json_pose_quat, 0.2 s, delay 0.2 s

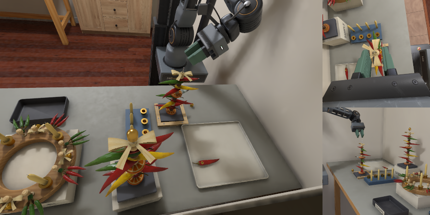R 435 -70 1120, 5 -70 -71, -100 -6 -1, 26. Base. Camera 854 -262 1392, -59 18 -78, 13 98 13
{"arm": {"position": [0.435, -0.070, 1.120], "rotation": [0.257, 0.673, -0.635, 0.279], "gripper": 0.026}, "base": [0.000, 0.000, 0.000]}

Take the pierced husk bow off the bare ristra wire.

{"arm": {"position": [0.444, -0.095, 1.124], "rotation": [0.261, 0.669, -0.637, 0.281]}}
